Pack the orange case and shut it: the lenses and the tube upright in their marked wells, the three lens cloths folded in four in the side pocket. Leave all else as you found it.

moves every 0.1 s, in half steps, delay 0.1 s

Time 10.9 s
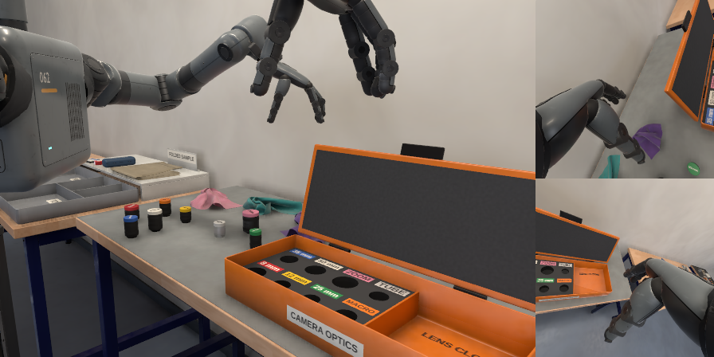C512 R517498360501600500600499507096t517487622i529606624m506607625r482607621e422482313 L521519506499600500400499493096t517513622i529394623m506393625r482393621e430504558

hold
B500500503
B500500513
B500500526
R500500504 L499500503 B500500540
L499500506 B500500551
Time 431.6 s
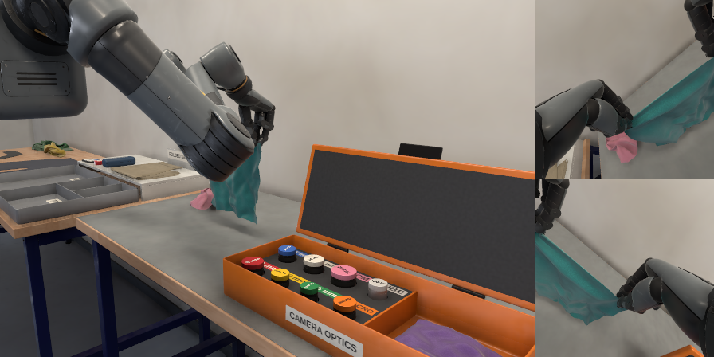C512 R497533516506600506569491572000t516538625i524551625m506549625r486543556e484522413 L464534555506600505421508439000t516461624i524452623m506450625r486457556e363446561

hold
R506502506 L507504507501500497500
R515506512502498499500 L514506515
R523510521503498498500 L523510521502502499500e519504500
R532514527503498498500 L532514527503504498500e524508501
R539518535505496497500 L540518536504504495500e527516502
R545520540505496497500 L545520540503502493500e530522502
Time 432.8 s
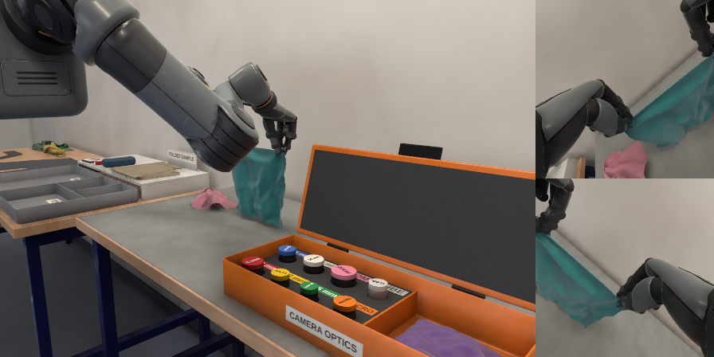C512 R514543531511599512565483574000t516538625i524551625m506549625r486543556e485521418 L480545569514599509420516443000t516461624i524452623m506450625r486457556e375458562

R469552474505500497500 L470554476502500496500e489540505
R462552467 L463552469502500496500e484532505
R464552466502500499500 L462552467
R464548466502500499500 L465548468501500497500
R461548465 L461548465
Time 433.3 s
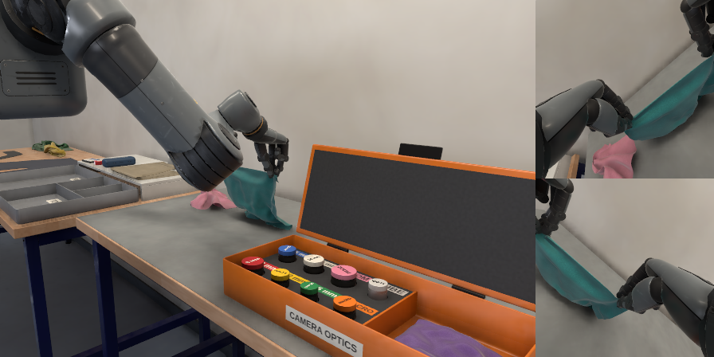C512 R506557524513598515564480574000t516538625i524551625m506549625r486543556e478528408 L472559562516598512420520444000t516461624i524452623m506450625r486457556e371468563

R460544464e479514459 L458542465
R456540462 L457538463
R457538459 L457538459e486524500
R456536462 L458538460e487524499
R458536460 L456538462e487522499
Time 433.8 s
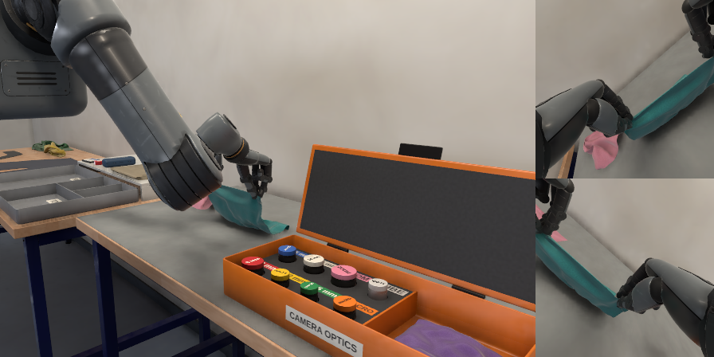C512 R495569514514598515565479574000t516538625i524551625m506549625r486543556e471532398 L461570552517598512420521444000t516461624i524452623m506450625r486457556e366476563

R455536460 L455536460e485524498
R454532458 L454532458e485522498
R453526456 L451526458e486520497
R450520456 L450520456
R449516454 L450516456
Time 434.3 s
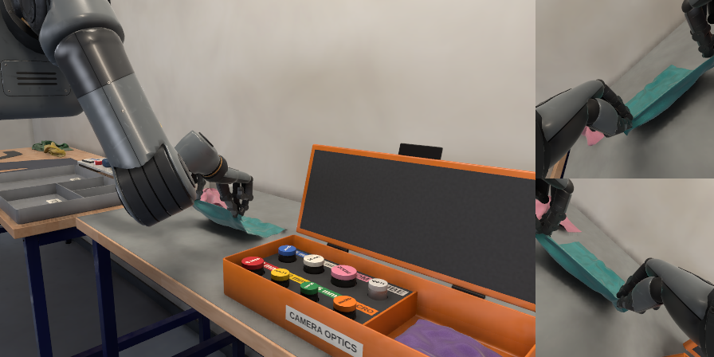C512 R482577503514598515565479574000t516538625i524551625m506549625r486543556e463533386 L449578541517598512420521444000t516461624i524452623m506450625r486457556e362481563

R449514454 L450514456
R449514454 L449514454e485518495
R450512456 L449514454e488516496
R452512455 L451512458e488516496
R458510460 L456512462
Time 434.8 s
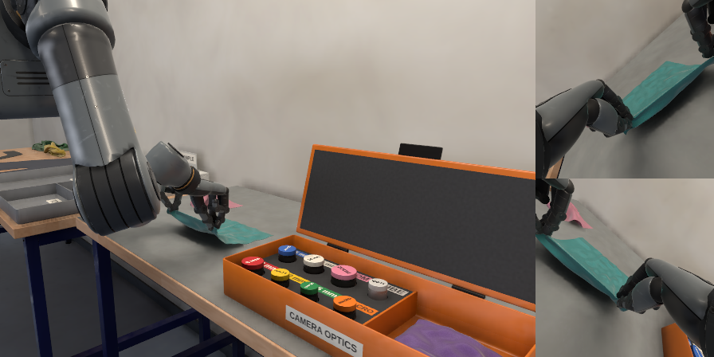C512 R469581491514598515564479574000t516538625i524551625m506549625r486543556e454532375 L435582529517598512420521444000t516461624i524452623m506450625r486457556e357486562

R464510466 L465510468
R473508477e491490479 L472508475500500500500
R480506484e497492485 L480506484
R490502492e497496492
R498502497e500500496
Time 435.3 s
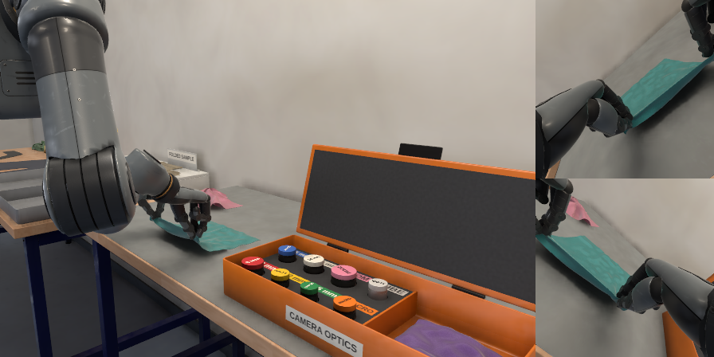C512 R461582484514598515564479574000t516538625i524551625m506549625r486543556e451530370 L427584522517598512420521444000t516461624i524452623m506450625r486457556e355490560

Re501500497 L500500500
hold
hold
R504498502 L502498503
R510494508498500501500 L510494508499500503500
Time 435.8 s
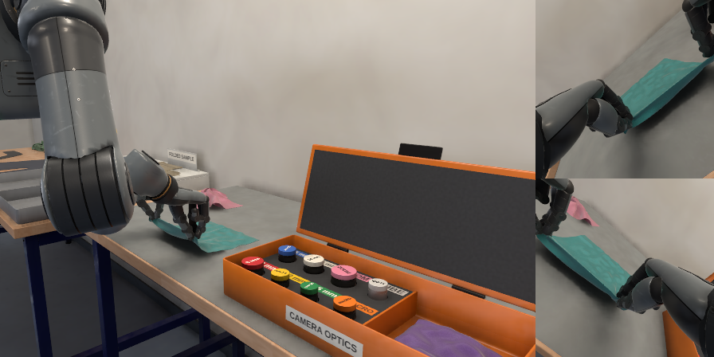C512 R461582484514598515564479574000t516538625i524551625m506549625r486543556e451530370 L427584522517598512420521444000t516461624i524452623m506450625r486457556e355490561

R516490514498500504500 L516490514
R521488518498500504500 L521488518498498504500
R524486523495502503500 L525484520496498505500
R528484525495502503500 L527482523496498505500e512474507
R530486528494502506500 L532484527494500506500e516472506
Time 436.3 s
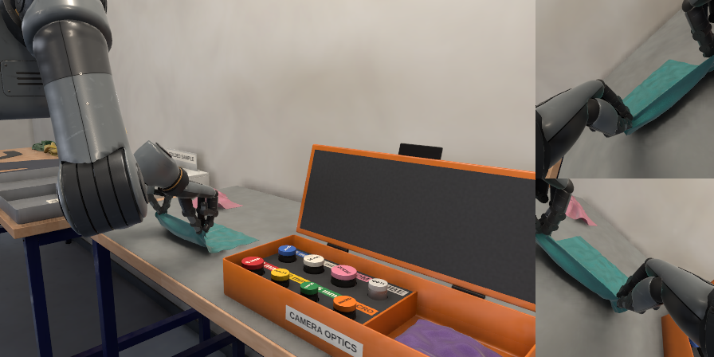C512 R467579489511599512566484574000t516538625i524551625m506549625r486543556e455532375 L433580527513599509420516442000t516461624i524452623m506450625r486457556e357485562

R533492529494500506500 L533490529495500508500e518476505
R534498531493500507500 L534496531494498509500e515480505
R533502529490500506500 L533502529494500509500e521482503
R533506529490500506500 L533506529494500509500
R533508529493500507500 L533508529494500509500
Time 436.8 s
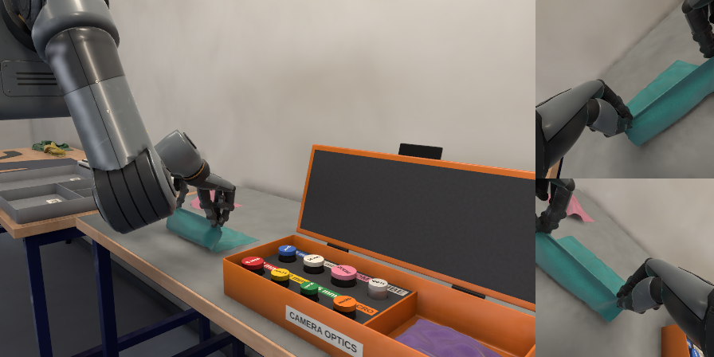C512 R475579496504600504567494574000t516538625i524551625m506549625r486543556e461534386 L442580535505600504419507441000t516461624i524452623m506450625r486457556e362480563

R530512528493500507500 L532514527494500509500
R531518526493500507500 L529518527494500509500
R527524523493500507500 L527524523494500509500
R523530521493500507500 L523528521495500508500
R522534519493500504500 L521532518495500508500
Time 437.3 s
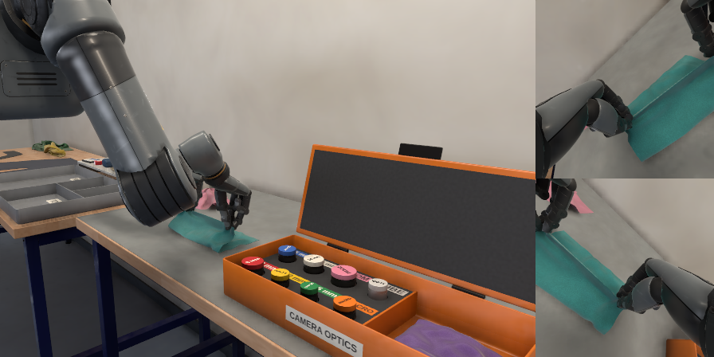C512 R482585503497600497567504574000t516538625i524551625m506549626r486543556e466534396 L449585541497600498419497441000t516461624i524452623m506450625r486457556e369480562

R520532516493500504500 L518534517495500508500e532508494
R516530514496500505500 L517530515496500505500
R515524512498500504500 L515524512498500504500
R510518508497500502500e510496515 L510520508498500504500
R506510506 L506512506
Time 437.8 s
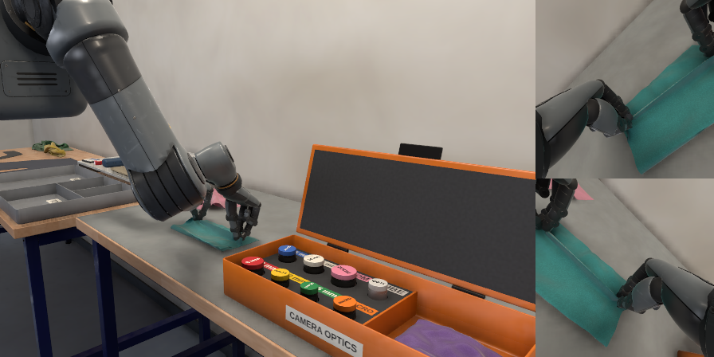C512 R486592507494600493566510574000t516538625i524551625m506549626r486543556e468534402 L453593545492600494419490442000t516461624i524452623m506450625r486457556e375483561

R504508502498500501500 L502506503498500501500
hold
hold
hold
R501498502502500499500t503519493i499491496m500493495r500499501 L501502502502500499500t502486495i500504499m500507496r500501501
Rt502503497i500504500m500506498r500498504 L502500503t501500499i501491502m500495499r500502504
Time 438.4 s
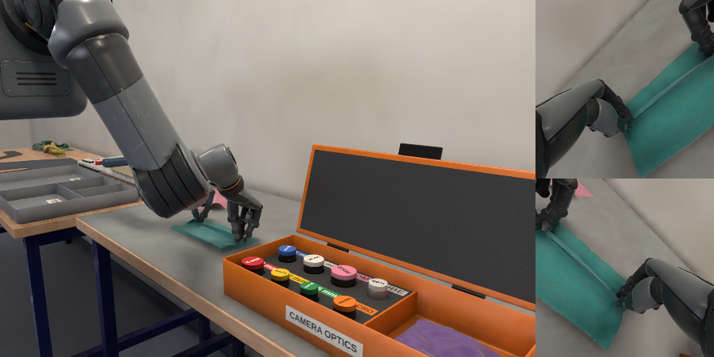C512 R487593507493599493566510574000t516538625i524551625m506549625r486543556e468534403 L454594545492599494419490442000t516461624i524452624m506450625r486457556e375483561

R504500502503500498500t501486499i502518501m500519500r500499507 L502500503502500496500t500516500i502482502m500485499r500502507
R504500502t501481499i502524500m500524500r500498509 L505498504t500521500i502479501m500480499r500500507
R504500502502500496500t500480500i502522499 L504500502t500520501m500481500r500500506
R503498505t500489500m500511500r500499504 L504498502503500498500t500510500i501488499m500488500r500501504
R502500503503500498500t500496500i500504500m500504500 L504500502
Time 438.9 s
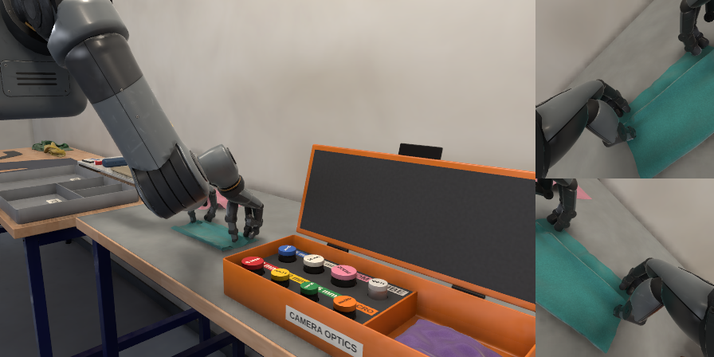C512 R488593508495600494567507574036t517520624i526573625m506573625r487540566e468534402 L454594546494600495419492441034t517480624i526430625m506429624r487459565e375484561

R502498503 L502500503502500496500
R504500502502500499500 L502500503
R505500504503500498500 L502500503501500497500
L504498502502500496500
R502500503502500496500 L504500502
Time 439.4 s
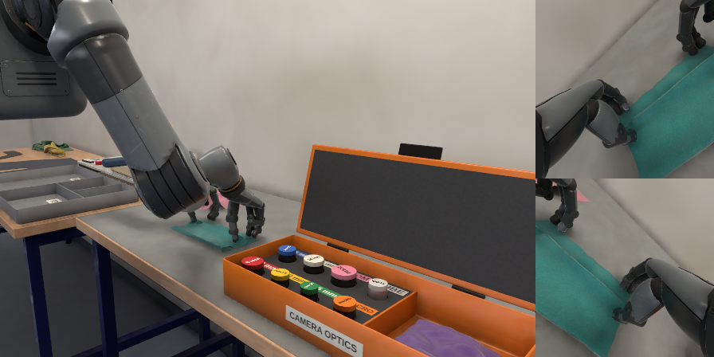C512 R489593509497600497567504574041t517518624i526575625m506575625r487540567e468534402 L455594547497600497419496441040t517482623i526425624m506425624r487460566e374485560

R504498502 L505498504503500498500
R504500502502500499500
R504500502502500499500 L501500502501500497500
hold
hold
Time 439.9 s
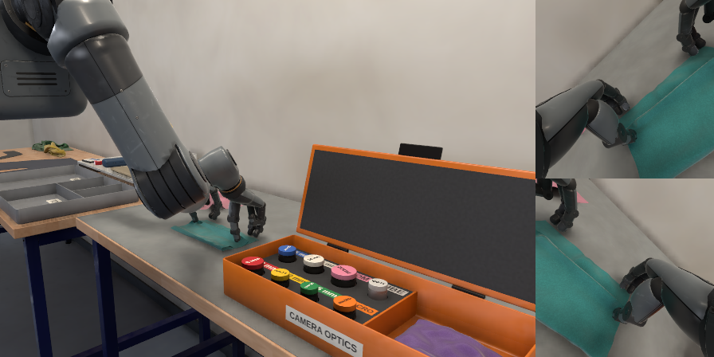C512 R490593510499600498567502574041t517518624i526575625m506575625r487540567e467534403 L456594548499600499419498441040t517482623i526425624m506425624r487460566e374486560

L500500500
hold
R500494500 L502494499
R500488500 L500488500
R500482500 L501482502
R500478500 L501478502e505478504
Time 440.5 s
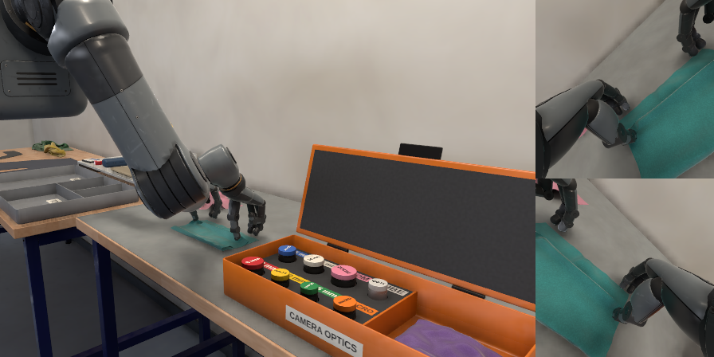C512 R490591510499600498567502574041t517518624i526575625m506575625r487540567e468534402 L456591548499600499419498441040t517482623i526425624m506425624r487460566e373485561

R504472502502500499500 L502470503502500499500e499476506
R508468505505500497500 L503468505504500495500e492482505
R513474509512500490500 L508474509509500487500
R515484509516500485500 L512484516513500482500
R515492509516500485500 L511492517513500482500
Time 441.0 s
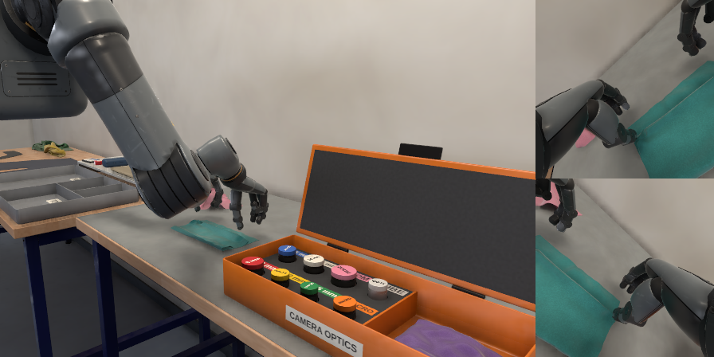C512 R493584512506600506567492574041t517518624i526575625m506575625r487540567e468534400 L459585550507600505419508442040t517482623i526425624m506425624r487460566e371482562

R513494509515500486500 L510494515511500484500
R509496506512500490500 L509494511509500487500
R508496505508500495500 L504496507506500491500
L502498503504500495500
R500500500502500499500
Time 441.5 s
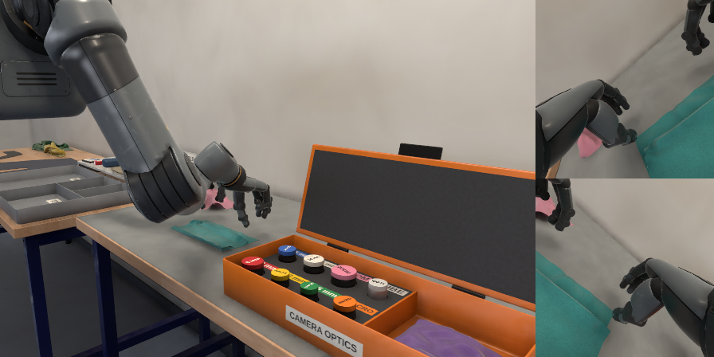C512 R496583513513598515565480573041t517518624i526575625m506575625r487540567e466535399 L461583553517598512421520443040t517482623i526425624m506425624r487460566e368486561

R500500500
hold
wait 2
R492502498 L498502489
R481504496502500499500 L494506480502500499500
R468506494e487504491 L492510469
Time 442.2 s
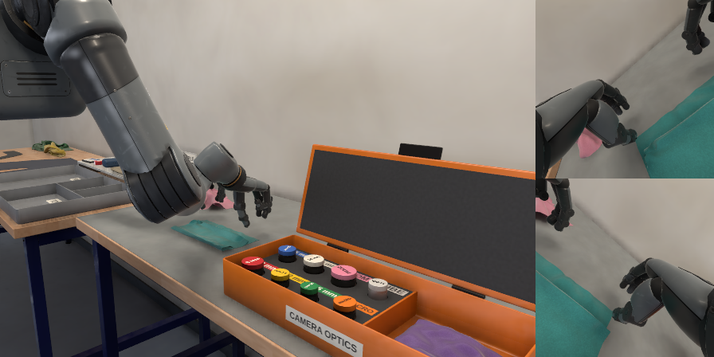C512 R495583513514598516565479573041t517518624i526575625m506575625r487540567e465535398 L460584552517598512421521443040t517482623i526425624m506425624r487460566e368487561

R460508493502500496500e483506492 L491512460502500496500
R457510492 L489512457
R460510493502500499500 L489512460e508514495
R468510494502500499500 L493510467502500499500
R476506496 L494508475
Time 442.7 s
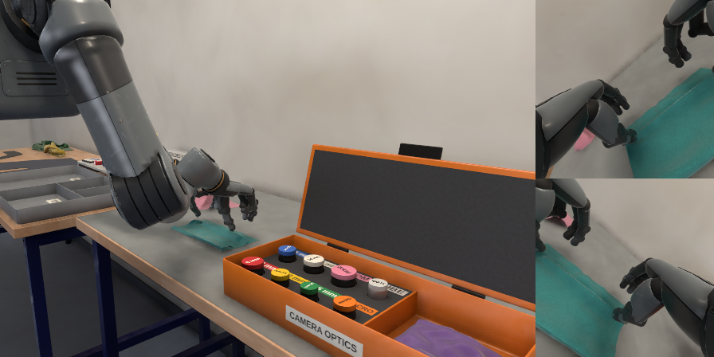C512 R484585511516597517565477572041t517518624i526575625m506575625r487540567e460537396 L458587542519597513421523443040t517482623i526425624m506425624r487460566e370491559

R487504499 L496506486
hold
R500500500 L500500500499500498500
hold
hold
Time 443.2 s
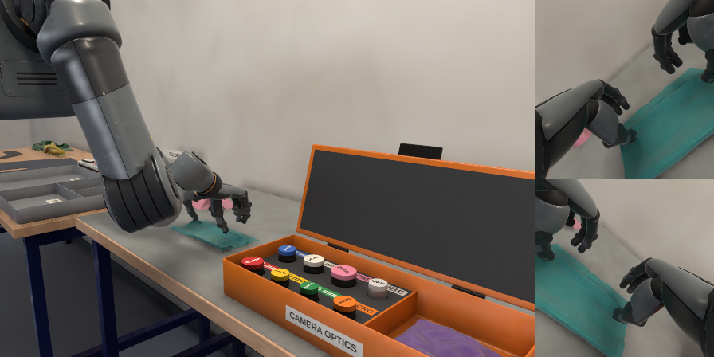C512 R482586511516597518565476572041t517518624i526575625m506575625r487540567e459537395 L457588539520597514421524443040t517482623i526425624m506425624r487460566e369493559

R500502500 L500502500
R500506500 L500506500
R500510500 L500508500
R499514498 L500510500
R499516498 L500514500
